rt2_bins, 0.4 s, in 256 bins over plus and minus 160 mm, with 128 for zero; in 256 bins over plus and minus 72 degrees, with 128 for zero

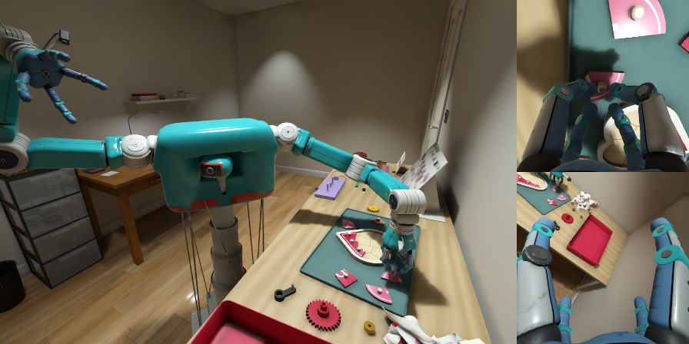R 299 -334 580, 58 63 -53, 68 -72 -12, 126, tips 0 -73 123, 72 0 123, 0 72 123, -72 0 123. L 488 437 52, -1 0 -100, 3 -100 0, 24, tips 0 19 123, 19 0 123, 0 -19 123, -18 0 123. Base. Camera 926 -108 570, -90 27 -33, 30 95 -4

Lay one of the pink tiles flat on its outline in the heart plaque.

0 128 128 128 128 128 128 0 128 128 128 128 128 128 128 128 128 128 128 128 128 128 121 128 128 128 209 128 127 128 126 128 128 128 130 128 130 128 128 128 128 128
